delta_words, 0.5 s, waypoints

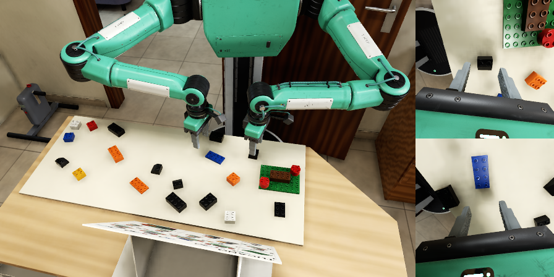R -62 795 737, 1 100 -1, -48 0 -88, 52. L 124 812 715, 0 100 -1, -45 -1 -89, 52. Base. Camera 877, -4 73 68, 100 5 0

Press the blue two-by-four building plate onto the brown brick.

R left 131 down 3 away 44 cw 9 L left 123 down 11 near 4 cw 6 B500500500
